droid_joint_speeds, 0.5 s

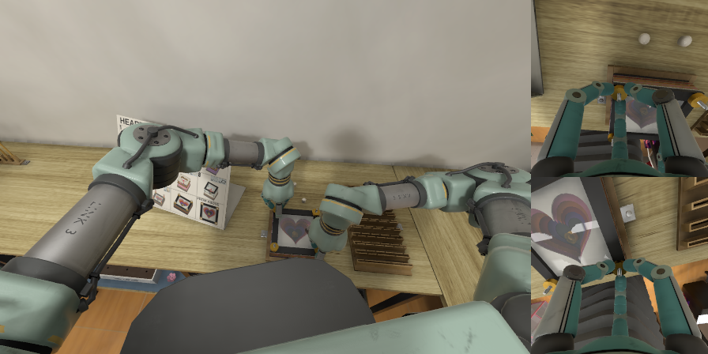R joints 61 51 -92 137 -154 105 27, 307 -207 70, 1 0 -100, -89 -46 -1, 16, tips 0 -16 146, 14 7 146, -13 10 145. L joints 84 -9 -112 72 -112 80 -10, 465 -118 66, 0 0 -100, 36 -93 0, 18, tips 0 16 147, 15 -9 146, -16 -8 146. Torso joints 388. Base. Camera 102 -16 668, 63 -11 -77, -17 -98 0

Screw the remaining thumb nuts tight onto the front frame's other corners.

[-0.42, -0.05, 0.53, -0.01, -0.27, 0.44, 1.79, 1.00, 0.000, -0.006, 0.002, 0.009, 0.003, 0.005, -0.002, 0.010, 0.003, 0.08, -0.04, -0.14, 0.00, 0.19, -0.14, -2.14, 0.97, 0.000, 0.000, 0.000, 0.000, 0.000, 0.000, 0.003, 0.001, -0.002, -0.001, 0.000, 0.000, 0.000]
